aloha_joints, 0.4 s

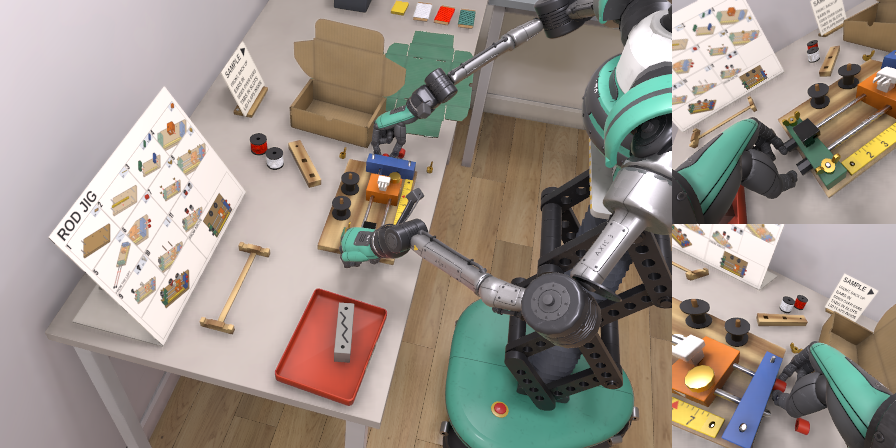R joints 37 49 -67 96 28 -41 68, 493 -159 44, 0 27 -96, 100 -5 -1, 6, tips 15 33 124, 16 61 126, 7 45 63, -10 42 56, -22 42 51. L joints 32 51 -60 95 42 -36 42, 480 168 45, -5 -25 -97, -98 17 1, 15, tips 15 -26 124, 15 -68 125, 7 -44 75, -10 -40 66, -21 -39 59. Torso joints 378. Base. Camera 336 1060 1157, 15 -65 -75, -97 -23 1
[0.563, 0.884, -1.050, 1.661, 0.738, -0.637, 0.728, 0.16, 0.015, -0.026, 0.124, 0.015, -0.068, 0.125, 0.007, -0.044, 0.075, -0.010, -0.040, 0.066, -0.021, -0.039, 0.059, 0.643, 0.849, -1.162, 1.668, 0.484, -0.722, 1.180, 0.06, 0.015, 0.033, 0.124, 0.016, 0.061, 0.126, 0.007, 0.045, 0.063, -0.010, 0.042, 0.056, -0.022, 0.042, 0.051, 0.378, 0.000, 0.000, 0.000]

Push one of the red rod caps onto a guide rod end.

[0.564, 0.883, -1.050, 1.660, 0.738, -0.637, 0.727, 0.16, 0.015, -0.026, 0.124, 0.015, -0.068, 0.125, 0.007, -0.044, 0.075, -0.010, -0.040, 0.066, -0.021, -0.039, 0.059, 0.643, 0.849, -1.161, 1.668, 0.484, -0.722, 1.180, 0.11, 0.015, 0.028, 0.124, 0.016, 0.065, 0.126, 0.007, 0.045, 0.063, -0.011, 0.042, 0.056, -0.022, 0.042, 0.051, 0.378, 0.000, 0.000, 0.000]
